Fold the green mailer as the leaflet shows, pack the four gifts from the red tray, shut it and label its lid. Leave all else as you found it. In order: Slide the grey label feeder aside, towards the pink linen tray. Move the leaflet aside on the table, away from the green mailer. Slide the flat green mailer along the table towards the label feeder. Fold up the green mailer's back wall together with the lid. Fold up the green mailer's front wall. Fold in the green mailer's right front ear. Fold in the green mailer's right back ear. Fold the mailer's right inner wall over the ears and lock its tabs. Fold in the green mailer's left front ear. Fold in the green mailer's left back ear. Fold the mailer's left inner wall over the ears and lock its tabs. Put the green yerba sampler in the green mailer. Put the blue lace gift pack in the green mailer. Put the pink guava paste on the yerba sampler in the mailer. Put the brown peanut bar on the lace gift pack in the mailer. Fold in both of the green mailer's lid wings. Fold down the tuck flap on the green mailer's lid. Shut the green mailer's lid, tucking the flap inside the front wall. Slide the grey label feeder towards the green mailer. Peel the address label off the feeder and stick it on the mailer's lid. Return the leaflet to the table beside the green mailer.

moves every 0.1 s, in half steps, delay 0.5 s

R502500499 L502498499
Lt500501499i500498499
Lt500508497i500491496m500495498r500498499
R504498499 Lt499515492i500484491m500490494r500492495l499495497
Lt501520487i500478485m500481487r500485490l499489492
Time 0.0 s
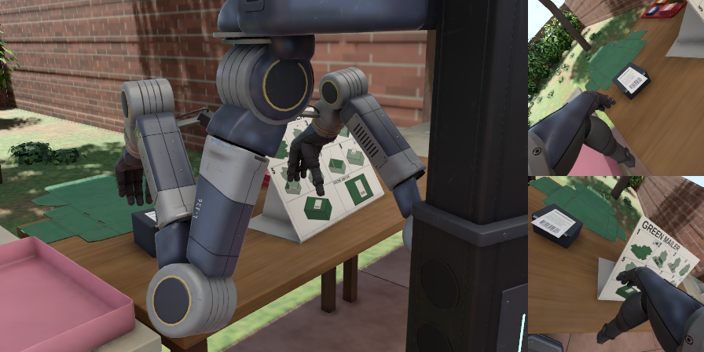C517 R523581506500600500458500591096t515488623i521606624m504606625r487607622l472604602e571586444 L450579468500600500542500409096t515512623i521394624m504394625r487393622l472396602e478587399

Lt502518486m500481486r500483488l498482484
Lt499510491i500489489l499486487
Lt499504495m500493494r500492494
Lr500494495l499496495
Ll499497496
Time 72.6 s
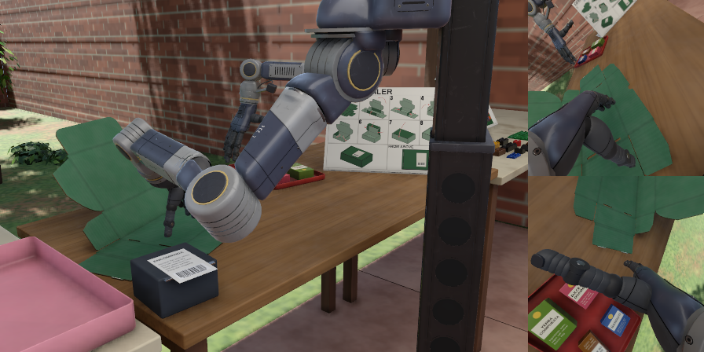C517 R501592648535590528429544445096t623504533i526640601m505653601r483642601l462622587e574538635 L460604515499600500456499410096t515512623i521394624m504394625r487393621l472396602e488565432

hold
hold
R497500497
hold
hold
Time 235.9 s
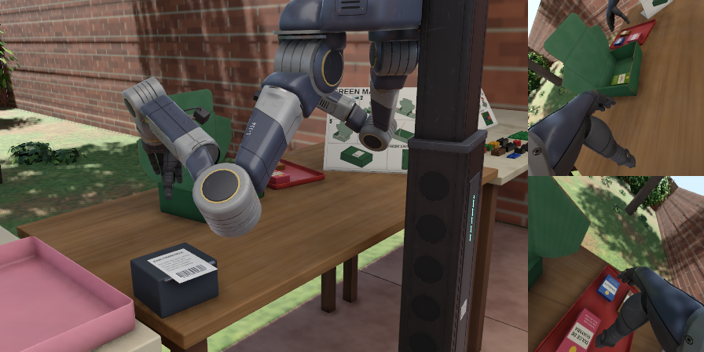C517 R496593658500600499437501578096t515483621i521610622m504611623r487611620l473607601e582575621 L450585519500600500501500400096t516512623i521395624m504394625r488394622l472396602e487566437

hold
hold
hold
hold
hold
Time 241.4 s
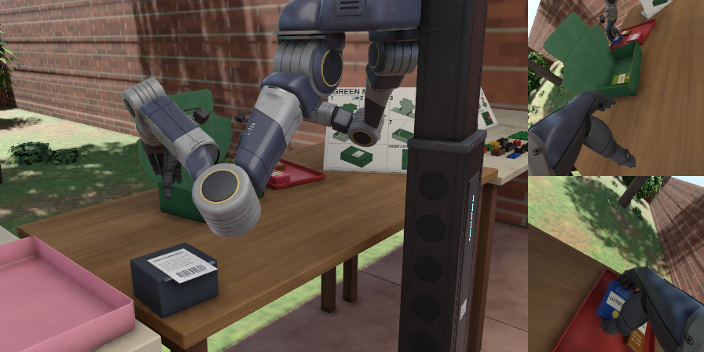C517 R488608668500600500442500582070t516505624i521591626m504591625r487591621l473585610e577574622 L450585519500600500501500400096t516512623i521395624m504394625r488394622l472396602e488566437

R553486392499484498500e537536453
R516492392499482498500e509524467
R478496393499480498500e481510487
R451500395499482498500e457500505
R436500397499486498500e439492512
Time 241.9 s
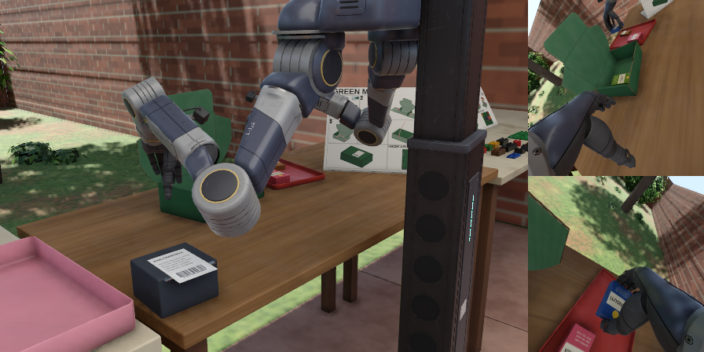C517 R497592656500600501438499578070t516505624i521591626m504591625r487591621l473585610e583575621 L450585519501600500501500400096t516512623i521395624m504394625r488394622l472396602e488566437

R430500399499488498500e428488511
R433502402500490500500e423484508
R436502405498492501500e423484502
R442500416498492501500e426484497
R457500437e444486492
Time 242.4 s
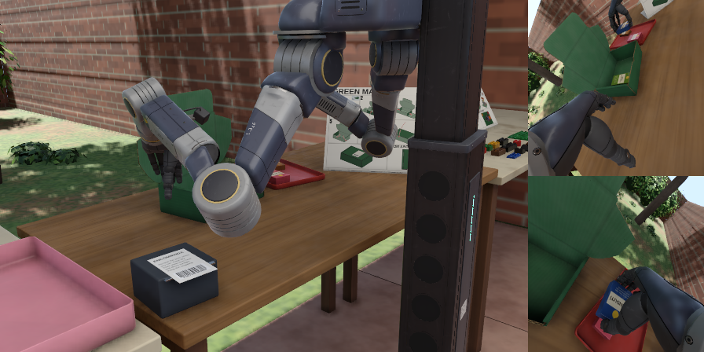C517 R496590625500600500425500566070t516505624i521591626m504591625r487591621l473585610e580580615 L450585519501600500501500400096t516512623i521395624m504394625r488394622l472396602e487566437

R474500459
R489498481500498500500
R499498493
R503500500t498510500
R503500500500500503500
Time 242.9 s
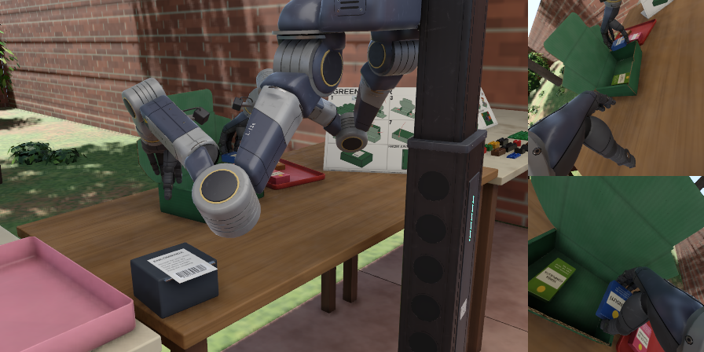C517 R478590600500600500419500559070t516505624i521591626m504591625r487591621l473585610e560576615 L450585519501600500501500400096t516512623i521395624m504394625r488394622l472396602e487566437

hold
R503498500500500500500
hold
hold
hold
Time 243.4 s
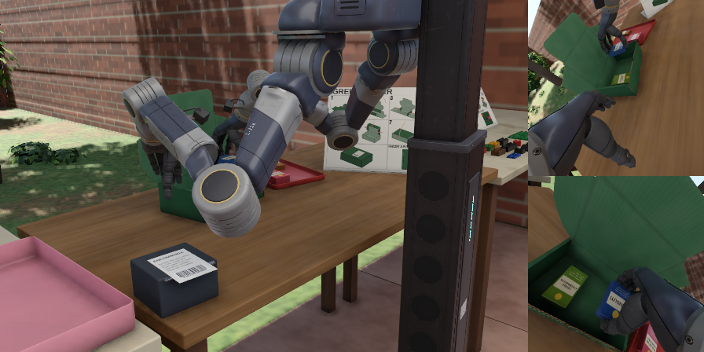C517 R475590596501600500419500558070t516505624i521591626m504591625r487591621l473585610e557575614 L450585519500600500501500400096t516512623i521395624m504394625r488394622l472396602e488566437

hold
hold
Rt500511500
hold
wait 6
R501504502
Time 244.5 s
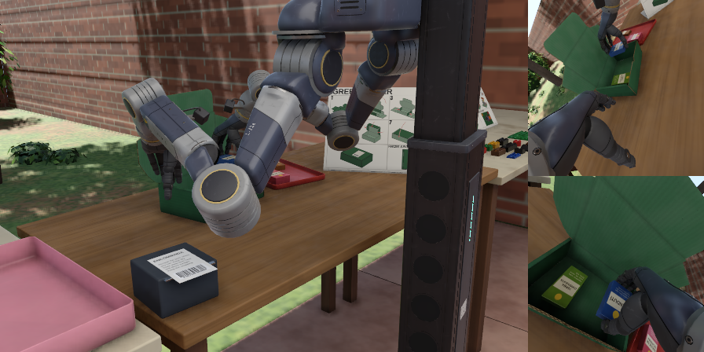C517 R475590596500600500419500558070t515505624i521591626m504591625r487591621l473586610e558575614 L450585519501600500501500400096t516512623i521395624m504394625r488394622l472396602e488566437

R491528508
R483554514t501511500
R486576512
R492588506e531524481
R497576503e527520485
R501556502e520514486
R503538500e512510490
R503524500
R503510500
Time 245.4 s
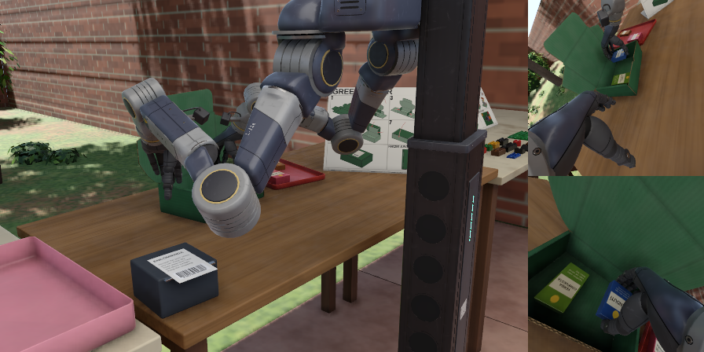C517 R472604598501600500419501558070t516505624i521591626m504591625r487591621l473586610e563580611 L450585519501600500501500400096t516512623i521395624m504394625r488394622l472396602e488566437

R503502500
hold
hold
hold
R502502499
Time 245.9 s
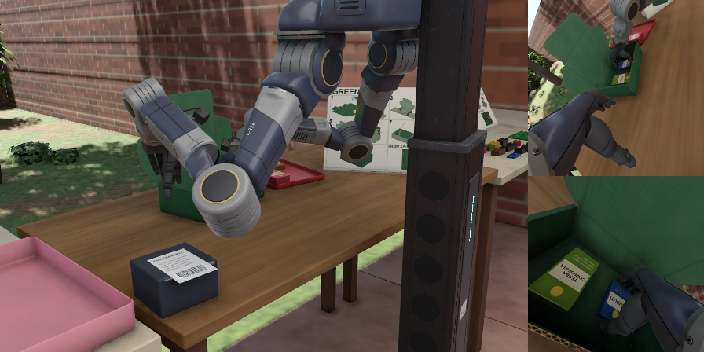C517 R471616598500600500419500558070t516505624i521591626m504591625r487591621l473587610e566582608 L450585519500600500501500400096t516512623i521395624m504394625r488394622l472396602e488566437

hold
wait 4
Rt499510500
Rt500504500i500498500m500499500r500499500l500501500
Rt500499500i500501500m500501500r500501500
Rt500498500i500502500m500502500r500502500l500502499
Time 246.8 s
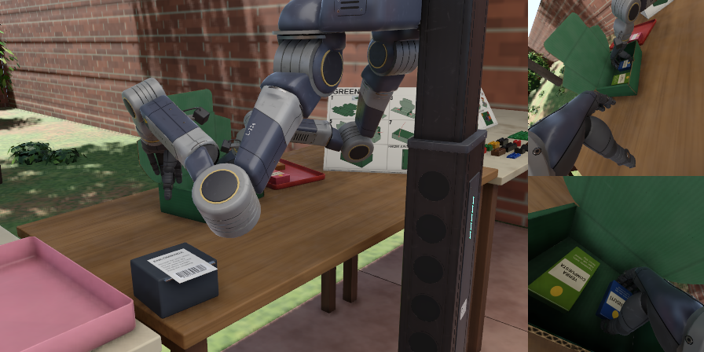C517 R471616598500600501419499558070t516505624i521591626m504591625r487591621l473587610e566582608 L450585519500600500501500400096t516512623i521395624m504394625r488394622l472396602e488566437

Rt500497500i500503500m500503500r500503500l500503499
Rt500497500i500504500m500505500r500504500l500504499
Rt500491500i500507500m500509500r500507500l500508497
Ri500505500m500510501l500508497
Rt499495500m500510501l500507497
hold
Rm500506500
hold
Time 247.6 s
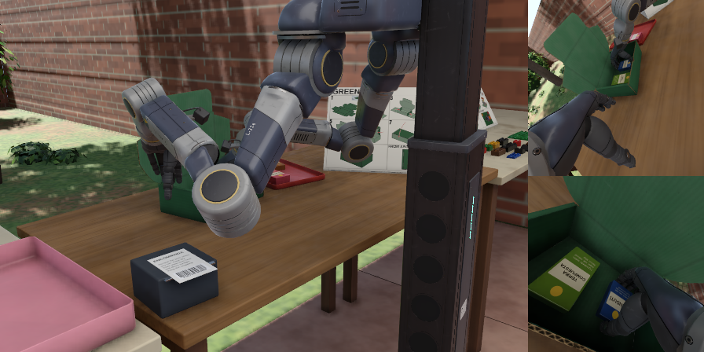C517 R471616598500600500419500558081t516500624i521596626m504594625r487596621l472592608e566582608 L450585519500600500501500400096t516512623i521395624m504394625r488394622l472396602e488566437

R501500502m500503500l500501500
R503476500
R503442500m500500499
R504410499m500496500
R509390498m500495500e459464532
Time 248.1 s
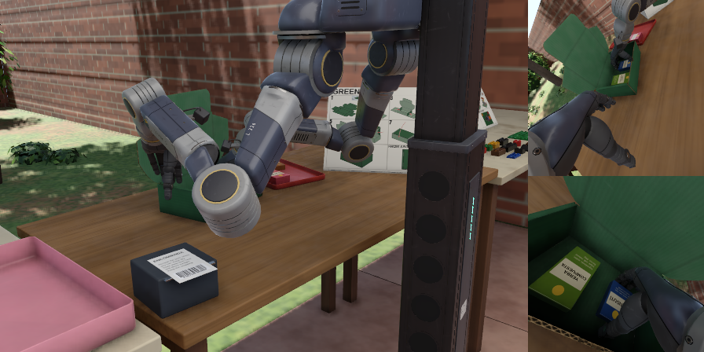C517 R471616598500600501419499558092t515494624i521599626m504603625r487599621l472599605e566582608 L450585519500600500501500400096t516512623i521395624m504394625r488394622l472396602e487566437

R532406513500502500500e483472530
R558440535500506500500e525494518
R574474563500512500500m500499500e559512508
R577496585500518500500e572520499
R574506597499522498500e574520492
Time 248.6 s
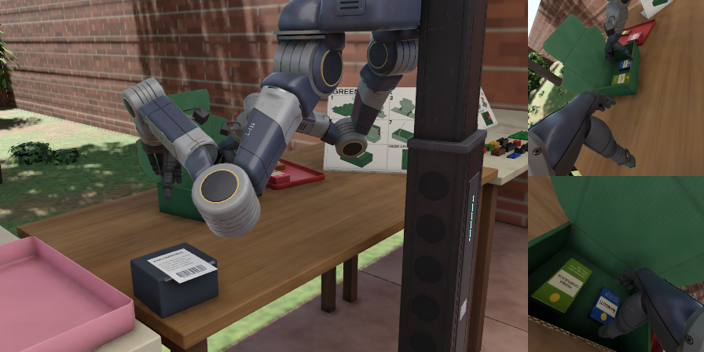C517 R472598598500600500419500558091t515495624i521599626m504601625r487599621l473598606e560578613 L450585519501600500501500400096t516512623i521395624m504394625r488394622l472396602e488566437

R571510597499522498500e571518485
R571514597500522500500e566518479
R570520595500524500500e560516475
R556530576502520499500e546516471
R537540547502512499500e531516466
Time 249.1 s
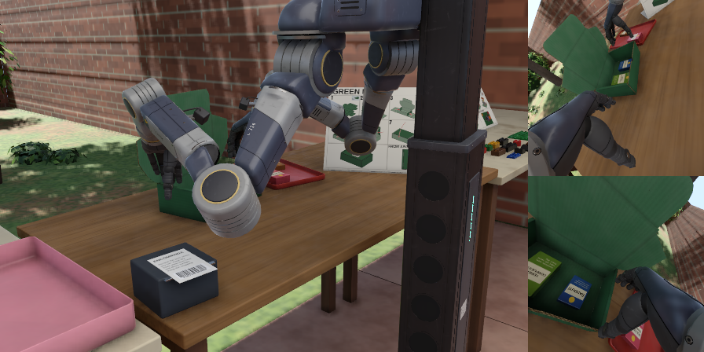C517 R490591616500600500427500569090t515495624i521599626m504599625r487599621l473598606e575580614 L450585519500600500501500400096t516512623i521395624m504394625r488394622l472396602e488566437

R518534521e518514475
R506516508
R503504503500502500500
hold
R502500499
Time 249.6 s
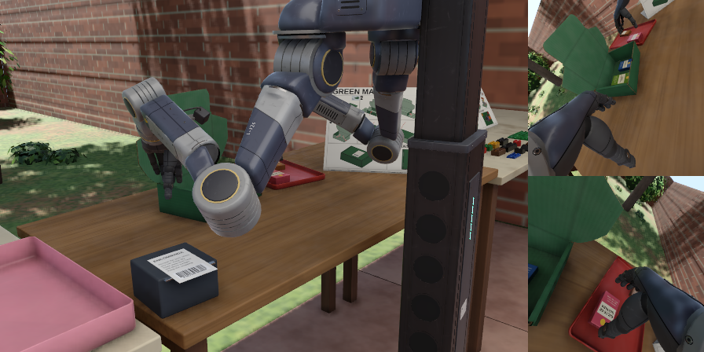C517 R506598638500600500441500581090t515495624i521599626m504599625r487599621l473598606e590585606 L450585519500600500501500400096t516512623i521395624m504394625r488394622l472396602e488566437

hold
hold
hold
hold
hold
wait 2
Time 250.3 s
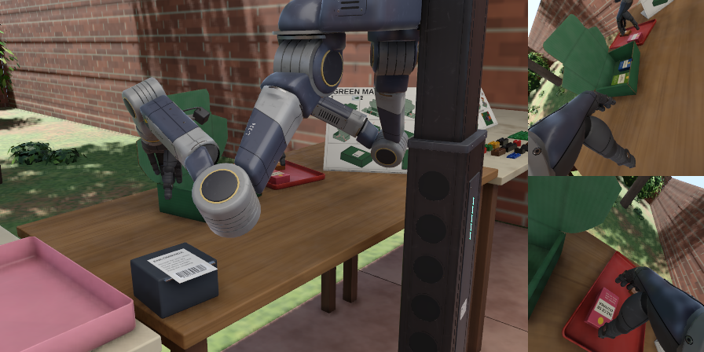C517 R507601639500600500442500581090t515495624i521599626m504599625r487599621l473598606e591586604 L450585519500600500501500400096t516512623i521395624m504394625r488394622l472396602e487566437

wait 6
R503522500t500495499i500505499m500505500r500506500l499505497
R504544499t500494499m500506500l499506497
R504546499i500505499r500505500
R502540499
R502538499e508508475
R503534500e508506478
R503520500e504504486
R502508499e500502494
hold
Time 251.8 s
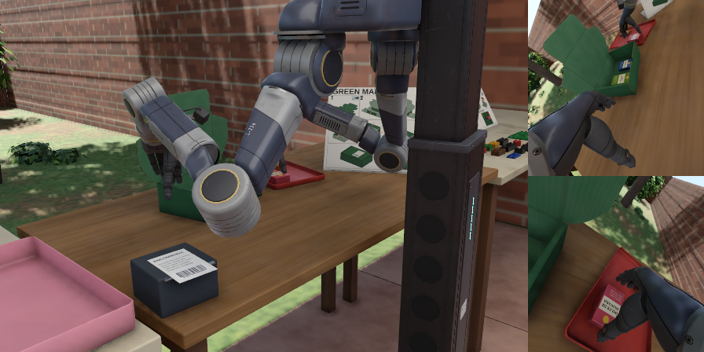C517 R507608639500600499442501581096t515489623i521604625m504605625r487605621l472602604e592589599 L450585519500600500501500400096t516512623i521395624m504394625r488394622l472396602e487566437

hold
hold
hold
hold
hold
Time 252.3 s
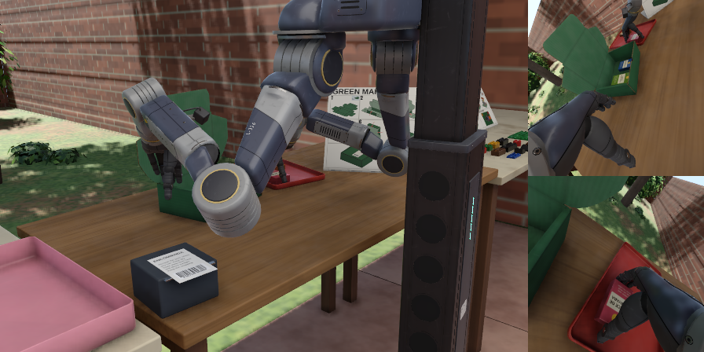C517 R507615639500600500442501581096t515489623i521605624m504605625r487605621l472604603e593590594 L450585519500600500501500400096t516512623i521395624m504394625r488394622l472396602e488566437

Rt500504501i500496501m500494500r500494500l501496502
Rt500510501i500490501m500488500r500488500l501491504
Ri500490501m500488500r500488500
Rt500512500i500488500m500488500r500488500l500497502
Rt500506500i500493500m500499500r500496500l500498501
Rt500505501i500501500r500499500l500497502
Rt499510502i500500501m500501500r501499500
Rt499512502i500498501m500498500
Rt499512501i500494501m500496500l500498501
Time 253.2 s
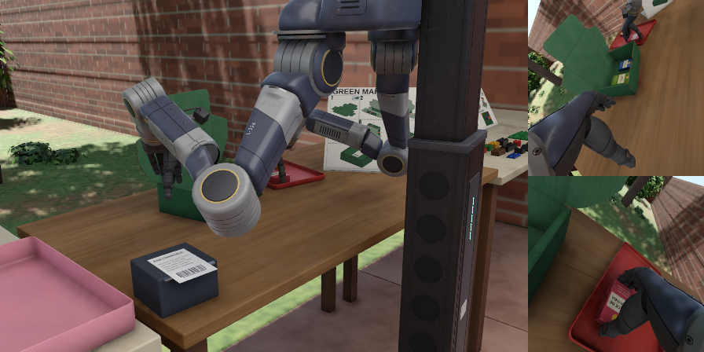C517 R507615639500600500442500581082t515497624i521594626m504594625r487593621l472595606e593590594 L450585519500600500501500400096t516512623i521395624m504394625r488394622l472396602e488566437

Rt499510501m500495500
hold
hold
Rt499511501
hold
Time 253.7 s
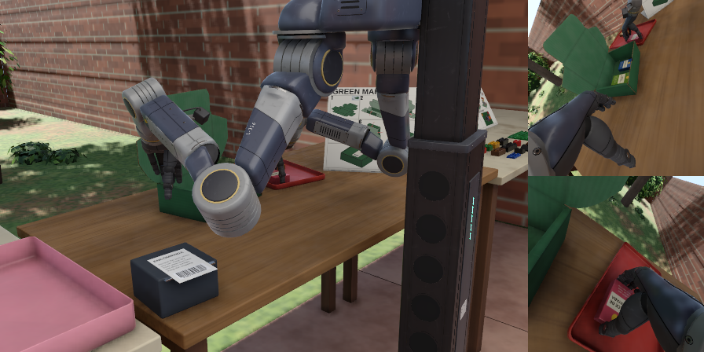C517 R507615639500600500442500581081t515498625i521595626m504594625r488594621l472591609e593590594 L450585519500600500501500400096t516512623i521395624m504394625r488394622l472396602e488566437

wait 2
R503494500
R502474499
R502452499
R503444500
R500440497e490482547
R491426486500498500500e482476560
R479424468500494500500e466472562
R457446437500490500500e450476550
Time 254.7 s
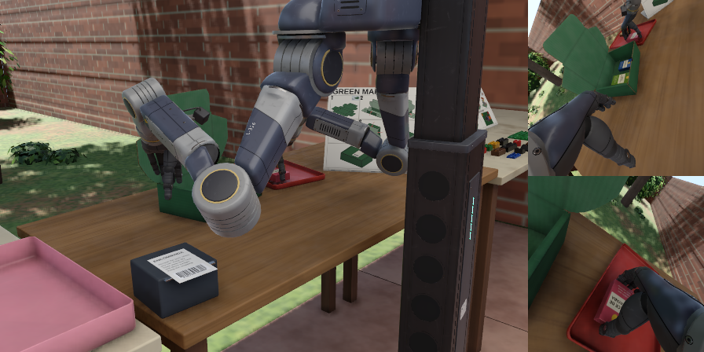C517 R507610639500600500442500581081t515498625i521595626m504594625r488594621l472591609e592589597 L450585519500600500501500400096t516512623i521395624m504394625r488394622l472396602e488566437

R439470413500488500500e437480534
R432484403500486500500e428480524
R432490403500486500500e424480515
R432494403500486500500e420480507
R432494403500486500500e415478501
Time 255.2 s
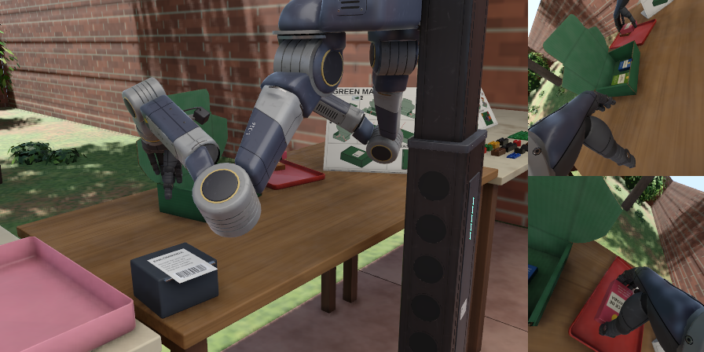C517 R501593631500600500438500579081t515498625i521595626m504594625r488594621l472591609e585583611 L450585519500600500501500400096t516512623i521395624m504394625r488394622l472396602e487566437

R432496403500486500500e414476494
R432496403500486500500e416476484
R433496405498486501500e418474477
R439498413500486503500e428476474
R453498432500490503500e445480475
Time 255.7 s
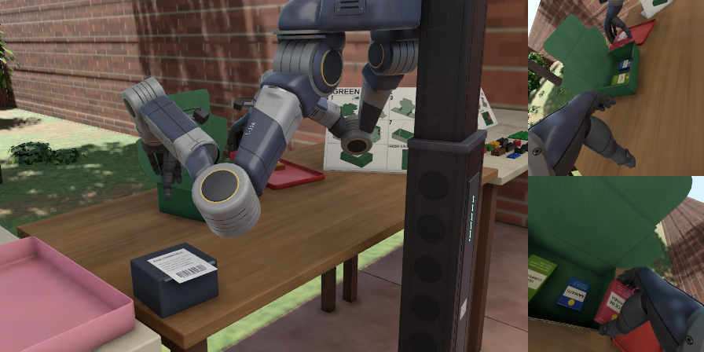C517 R482591605501600500429500570081t515498625i521595626m504594625r488594621l472591609e563577614 L450585519500600500501500400096t516512623i521395624m504394625r488394622l472396602e488566437

R467498449498492501500
R477496464500494500500
R484498474500496500500
R491498486t500511501i500495500m501496500r499498501
hold
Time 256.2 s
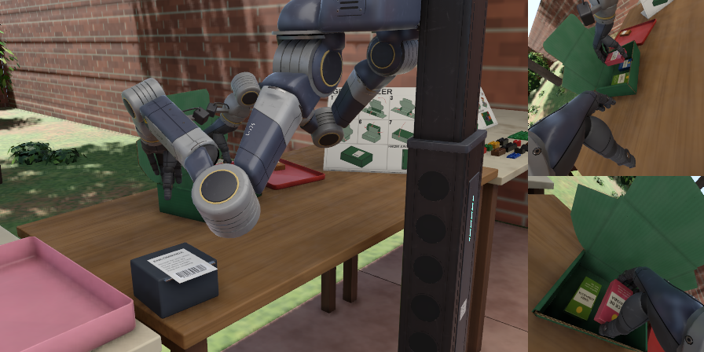C517 R465590582500600500421500561081t515498625i521595626m504594625r488594621l472591609e545572610 L450585519501600500501500400096t516512623i521395624m504394625r488394622l472396602e488566437

R503498500
R503498500
Rm500496500r500499500
hold
hold
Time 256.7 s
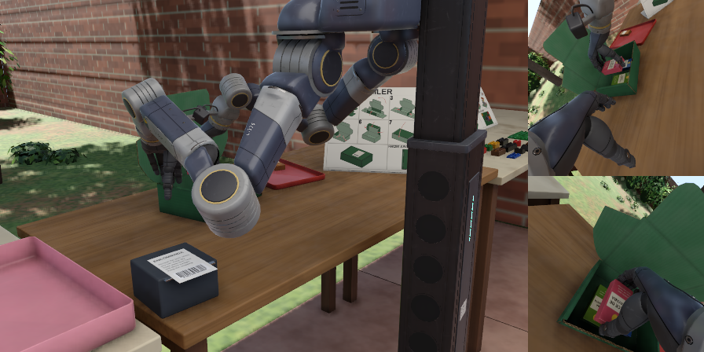C517 R459590575501600500419500559081t515498625i521595625m504594625r487594622l472591609e538569605 L450585519501600500501500400096t516512623i521395624m504394625r488394622l472396602e488566437

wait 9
R489530512500496500500
R478562521500492500500
R483572517500494500500e524518503
R492564509e520516499
R500548503e516514497
R503530500
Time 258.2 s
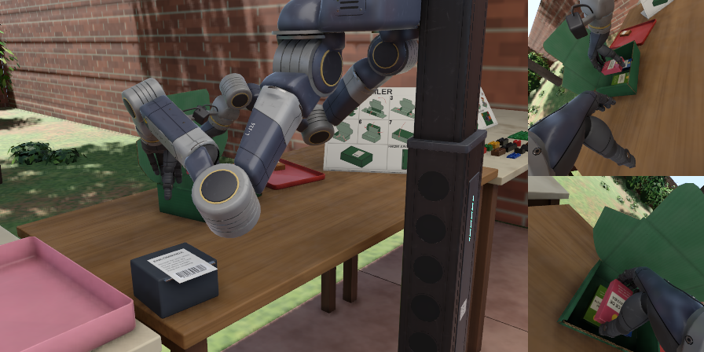C517 R458593576500600500418500558081t515498625i521595625m504594625r487595622l472591609e539569605 L450585519500600500501500400096t516512623i521395624m504394625r488394622l472396602e488566437

R503514500
hold
hold
hold
hold
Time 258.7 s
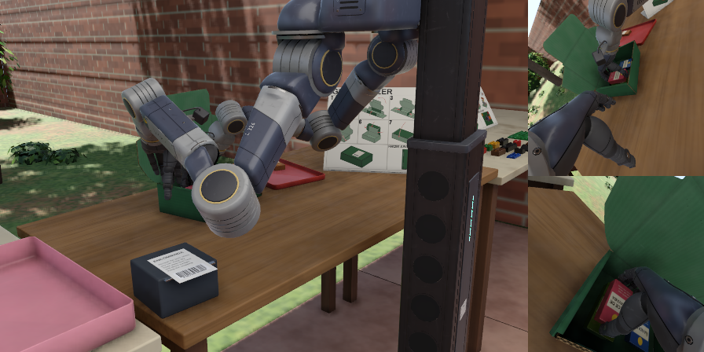C517 R455608578500600500417500555081t515498625i521595625m504594625r487594622l472591609e543573605 L450585519500600500501500400096t516512623i521395624m504394625r488394622l472396602e488566437

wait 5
Rr501499500
R503498500500500500500
hold
hold
hold
R503498500
hold
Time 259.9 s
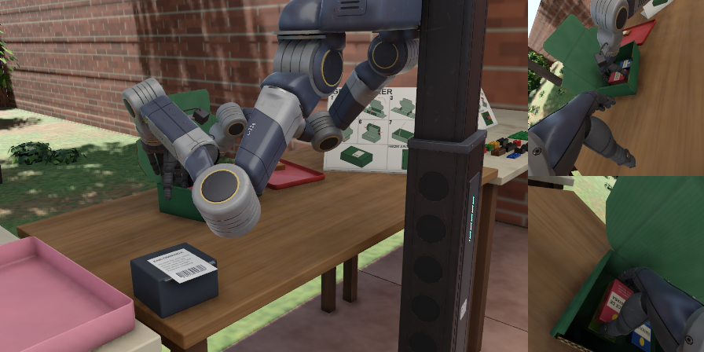C517 R455608578500600500417500555081t515498625i521594625m504594625r487594622l472591609e543574605 L450585519500600500501500400096t516512623i521395624m504394625r488394622l472396602e487566437

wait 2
Rt500509501i500496501m500497500
Rt500504500i500498500m500499500
Rt500499500i500501500m500501500r500501500
Rt500498500i500502500m500502500r500502500l500502499
Rt500497500i500503500m500503500r500504500l500503499
Rt500496500i500504500m500504500r500505500l500505498
Rt500496500i500503501m500506500r500506500l500507497
Rt500497500i500503501l500508496
Ri500502500r500503500l500507497
Rl499506497
Ri500502499
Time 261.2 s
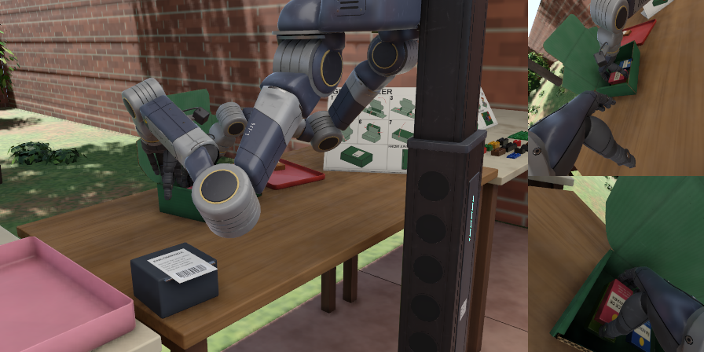C517 R455608578500600500417500555087t515495624i521597625m504597625r487597622l473592608e543574605 L450585519501600500501500400096t516512623i521395624m504394625r488394622l472396602e488566437

hold
R503498500
R503472500i500503499
R506438500i500504499
R527418504i500504499
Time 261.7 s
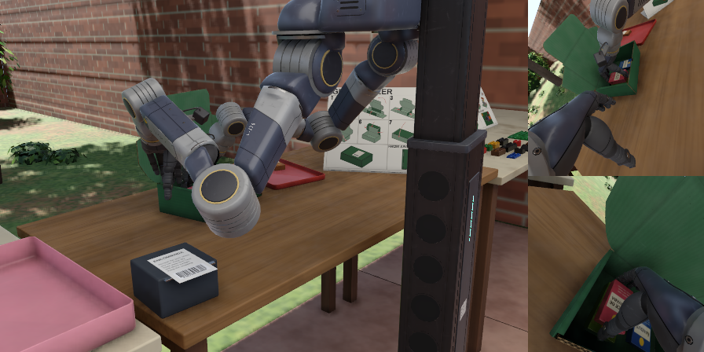C517 R455608578500600500417500555095t515491624i521601626m504602625r487603622l472601604e543574605 L450585519501600500501500400096t516512623i521395624m504394625r488394622l472396602e488566437

R550418510i500502499
R569444541500504500500e536504533
R580476576500508500500e569518538
R584496597499510498500e590528532
R582500603499512498500e595528522
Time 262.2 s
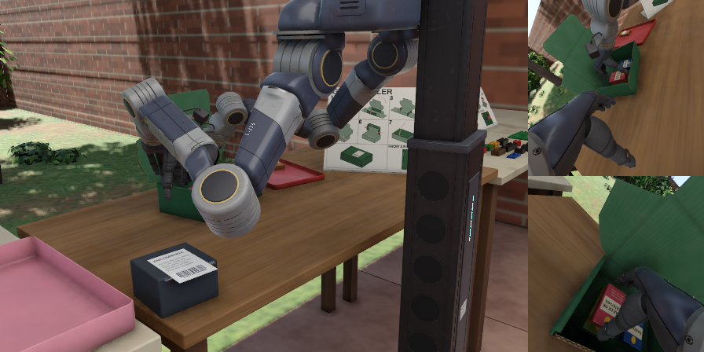C517 R456599578500600500417500555096t515491624i521602626m504602625r487603622l472602603e542572605 L450585519501600500501500400096t516512623i521395624m504394625r488394622l472396602e488566437

R578500602500514500500e590526513
R575498601500514500500e586522506
R575498601502514499500e581518500
R575500604502514499500e576514494
R573500606502516499500e568510490
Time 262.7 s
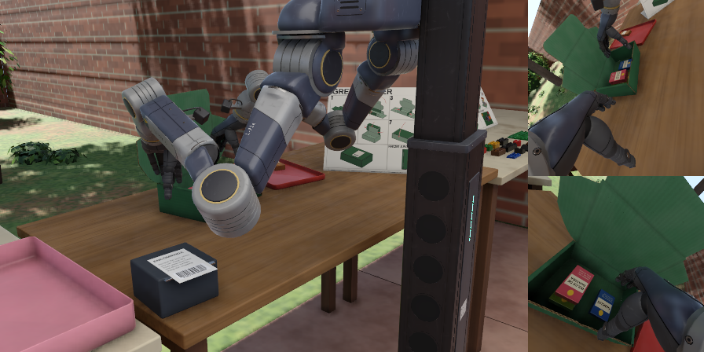C517 R478590598500600500421500561096t515491624i521602625m504602625r487603622l472602603e560576614 L450585519500600500501500400096t516512623i521395624m504394625r488394622l472396602e488566437

R572498607500518500500e558506491
R563500609500520500500e546500498
R550502615500520500500e529492510
R531506620502522499500e514482522
R515510623502524499500e500474534
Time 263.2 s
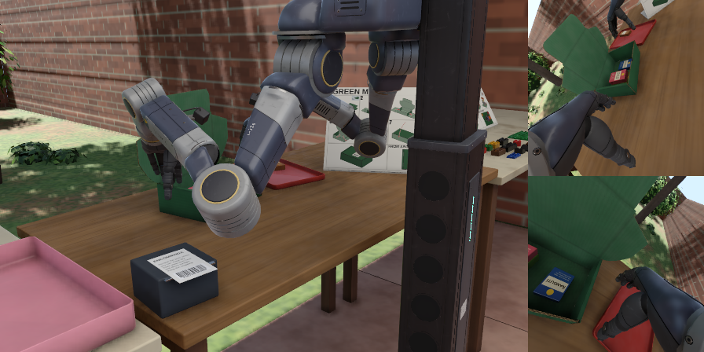C517 R498590627500600500430500572096t515491624i521602625m504602625r487603622l472602603e583581613 L450585519501600500501500400096t516512623i521395624m504394625r488394622l472396602e488566437

R502516624500524500500e488470539
R494524620500524500500e480470538
R492536593503518500500
R494546558503512500500
R496536527
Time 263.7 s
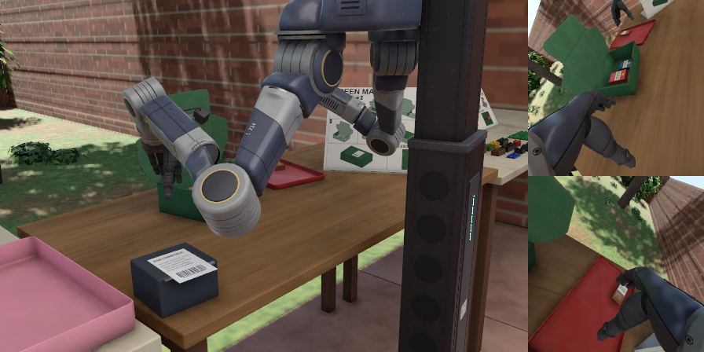C517 R510591659500600500446500584096t515491624i521602625m504602625r487603622l472602603e590578617 L450585519500600500501500400096t516512623i521395624m504394625r488394622l472396602e487566437

R498516507
hold
hold
hold
hold
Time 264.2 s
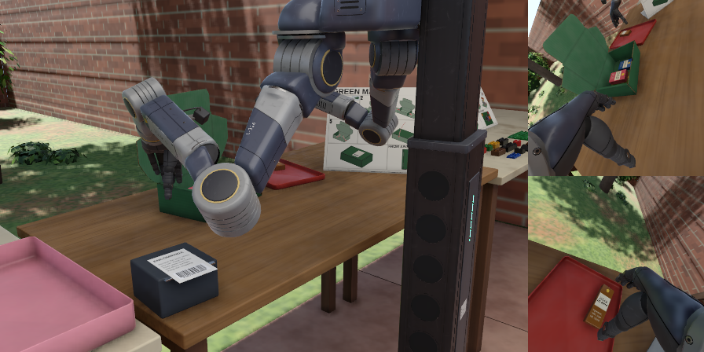C517 R509600680501600499459501591096t515491624i521602625m504602625r487603622l472602603e586574622 L450585519500600500501500400096t516512623i521395624m504394625r488394622l472396602e488566437

hold
hold
hold
hold
hold
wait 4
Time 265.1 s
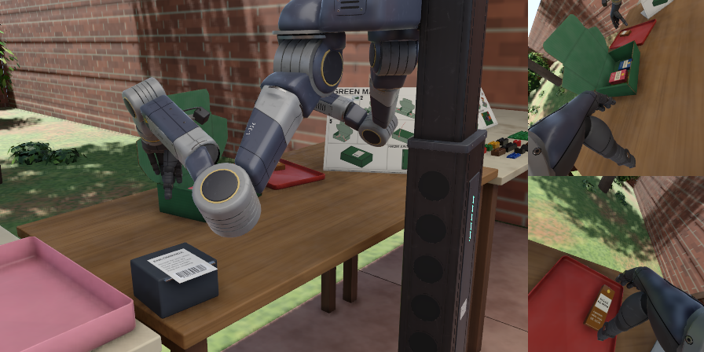C517 R508601680500600500459500591096t515491624i521602625m504602625r487603622l472602603e586575621 L450585519500600500501500400096t516512623i521395624m504394625r488394622l472396602e488566437

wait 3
R500518500500502500500t500495498i500505498m500505499r500505499l500504498
R500538500500504500500t500490496i500508496m500509497r500509497l500506496
R500546497t500492497l500506496
R502544499
R502542499t500499499
R502538499i500501500
R502524499e503502497
R502508499
hold
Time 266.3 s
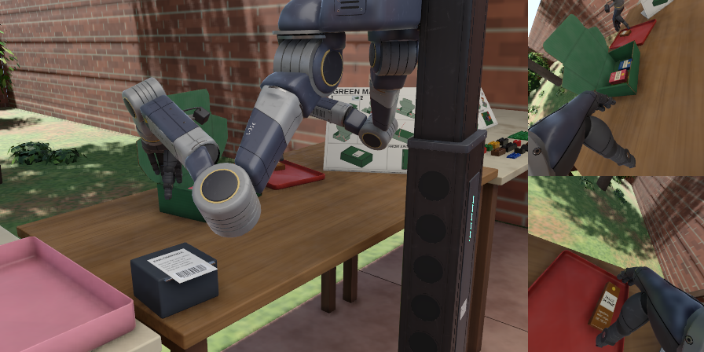C517 R508610680500600500460500592096t515483621i521610621m504611623r487612619l472608599e585577618 L450585519500600500501500400096t516512623i521395624m504394625r488394622l472396602e488566437

hold
hold
hold
hold
Rt500501501i500499501m500499501r500498501l500498501
